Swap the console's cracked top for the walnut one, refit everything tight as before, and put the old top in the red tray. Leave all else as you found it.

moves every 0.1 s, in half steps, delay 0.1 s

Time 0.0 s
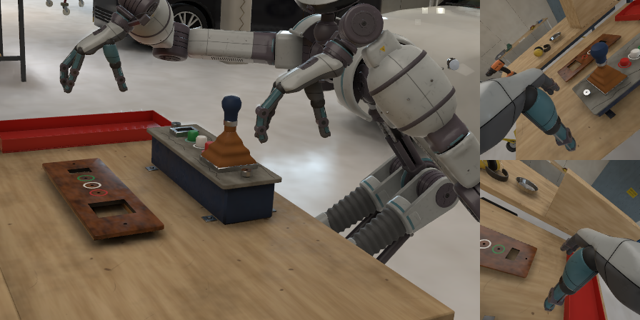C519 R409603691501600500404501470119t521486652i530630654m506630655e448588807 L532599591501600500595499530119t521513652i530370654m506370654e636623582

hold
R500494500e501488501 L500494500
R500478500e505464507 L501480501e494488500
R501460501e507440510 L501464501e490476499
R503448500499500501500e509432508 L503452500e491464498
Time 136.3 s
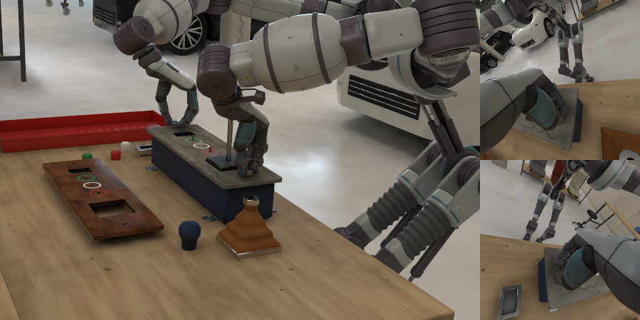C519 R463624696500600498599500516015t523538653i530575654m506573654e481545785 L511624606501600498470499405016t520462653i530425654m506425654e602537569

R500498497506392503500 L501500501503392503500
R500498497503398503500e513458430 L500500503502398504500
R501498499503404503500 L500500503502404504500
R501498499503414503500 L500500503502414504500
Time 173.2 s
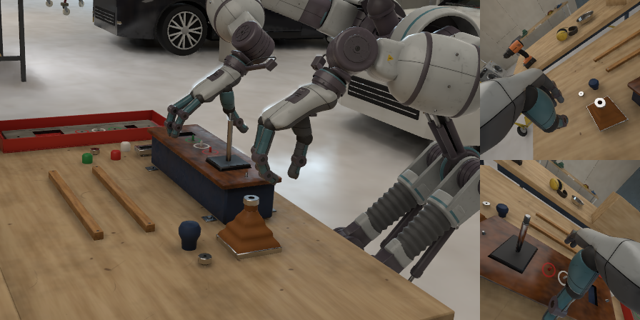C519 R487620652499600498411499454119t521463638i530652638m506653639e486529773 L524606548500600500588500547032t522468653i530416655m505416654e660572566

Rt503512509i500487511m499490508
Rt502517511i500482513m500487511
Rt502517509i500484509m500486510
Rt501511505m500487508
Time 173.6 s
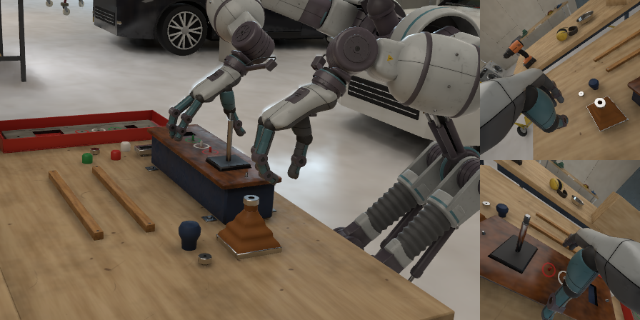C519 R487620652499600498411499454119t523478649i530637651m506641649e486529773 L524606548500600500588500547032t522468653i530416655m505416654e660572566

Rt498506502m500491504
hold
hold
hold
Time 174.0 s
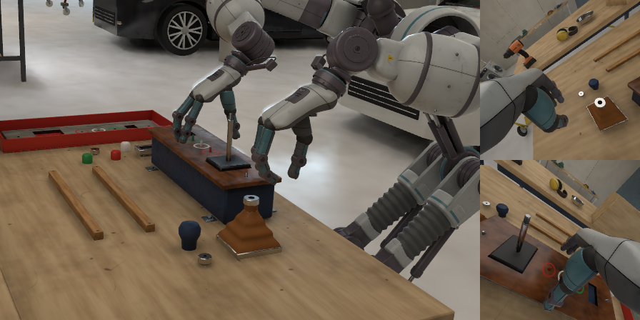C519 R487620652499600498411499454119t521487652i530630653m506630654e486529773 L524606548500600500588500547032t522468653i530416655m505416654e660572566

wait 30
R485486511t500505501i500496501m500499500 L480520498t500501500m500499500
R464472527t500508501i500491501m500495500 L456544498t500504500i500496500m500496500
R435476546t500511501i500489501m500492500 L433566498
R413490564501498499500t500511500i500489500m500490500 L418582498
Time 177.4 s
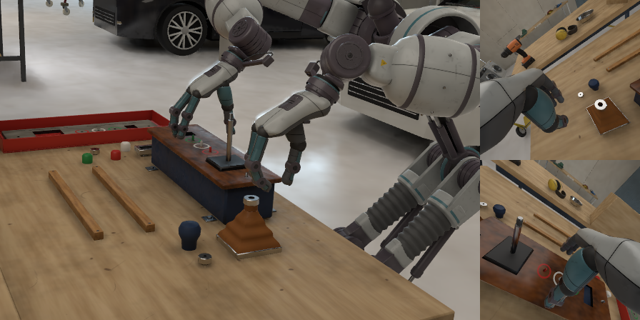C519 R482616656499600498411498454111t522493653i530623654m506627654e486528781 L518613548500600500588499547037t521471653i530413655m505413654e654560564

R401500572t500510500i500490500m500490500e499508584 L409590498e399406497
R400502573t500510500i500490500m500490500 L412588498
R402502570t500510500i500490500m500489500 L429574497
R404504572t500511500i500490500m500489500 L450550498
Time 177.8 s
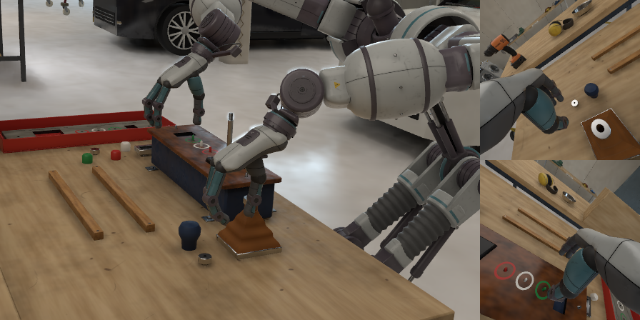C519 R463616669500600499411499454087t522505653i530611654m506615654e486529794 L502630547501600500588499547040t521472653i530412655m505412654e636546564

R404506572501500501500t500511500i500490500m500489500e505516562 L474526498
R402508573t500510500i500490500m500490500e506514555 L492506500
R404512572t500509500i500489500m500490500e506518549
R402518570500500500500t500509500i500495500m500489500
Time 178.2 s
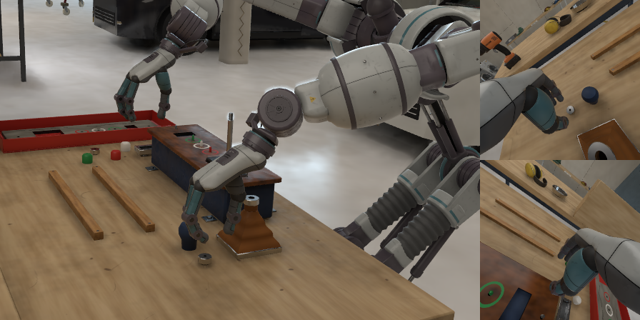C519 R439618687500600499412500453057t522520653i530596654m506600654e487535811 L495636547501600500588499547040t521472653i530412655m505412654e626542565

R404524569t500502500i500495500m500490500
R405530567t500502500i500497500m500496500
R412546566501500501500t500499500i501500500m500501500e498532520
R422556558t500511498i500494499m500497499e496534513
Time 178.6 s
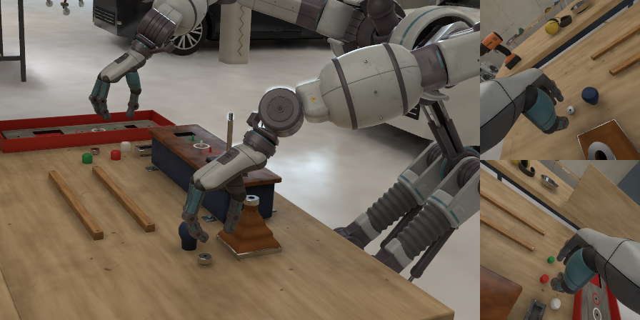C519 R418624702500600499412500453044t522525653i530589654m506590654e487542818 L495636547500600500588500547040t521472653i530412655m505412654e626542564

R449558537t500501500i500499500m500499500e495534506
R474552517t500503500i500498500m500499500e494530500 L500502500
R490530505t500497501i500502501m500500501e496516496
hold
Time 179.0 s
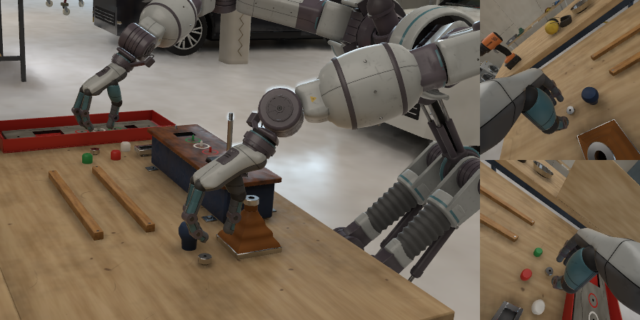C519 R408636709500600500412500453038t522529653i530587654m506589654e486548818 L495637547500600500588500547040t521472653i530412655m505412654e626542565

hold
hold
hold
R500502500
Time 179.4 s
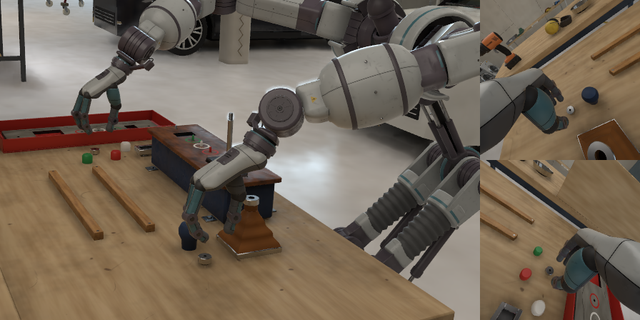C519 R408636709500600500412500453040t522528653i530589655m506589655e486548818 L495636547500600500588500547040t521472653i530412655m505412654e626542564

hold
hold
hold
R497518489 L489516503
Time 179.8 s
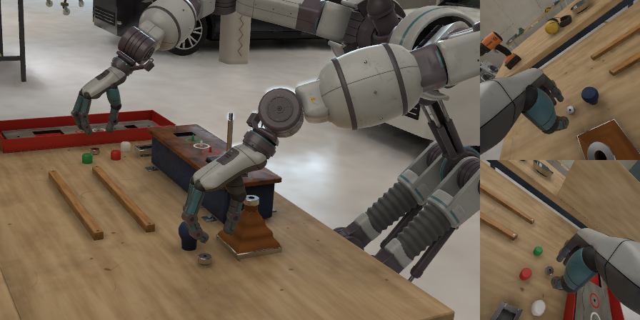C519 R408636709500600500412500453040t522528653i530589655m506589655e486548818 L495637547500600500588500547040t521472653i530412655m505412654e626542564

R491536478 L476536505
R489554479 L478552504
R491558489 L487558502
R498548496 L496546502
